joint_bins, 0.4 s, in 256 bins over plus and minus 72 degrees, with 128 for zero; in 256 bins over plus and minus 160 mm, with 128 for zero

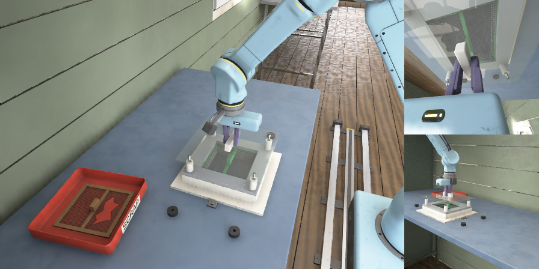R joints 7 30 -4 112 -8 45 66, 519 -73 111, 0 1 -100, 100 0 0, 15. Torso joints 488. Base. Camera 337 546 585, 31 -75 -58, -92 -38 0

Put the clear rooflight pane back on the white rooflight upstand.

128 130 128 129 129 125 129 0 128 128 128 128
